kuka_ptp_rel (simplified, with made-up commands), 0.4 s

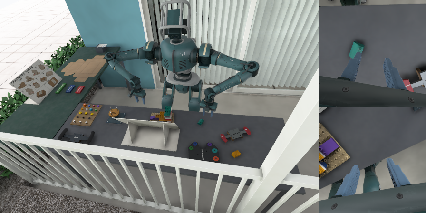R joints 99 66 -119 131 -101 72 75, 327 -251 118, 0 0 -100, -15 -99 0, 56. L joints 88 73 -111 128 75 -72 49, 328 292 92, 0 0 -100, 14 99 0, 46. Torso joints 411. Base. Camera 1248 370 1129, -63 -31 -71, -32 94 -13

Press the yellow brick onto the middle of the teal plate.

R: PTP_REL {A1 -0.02, A2 -0.03, A3 0.00, A4 -0.07, A5 0.03, A6 -0.02, A7 -0.05}
L: PTP_REL {A1 -0.01, A2 -0.05, A3 0.00, A4 -0.06, A5 0.03, A6 0.00, A7 -0.01}
SET_base({forward 3.3, left 51.2, turn_left -6.14})
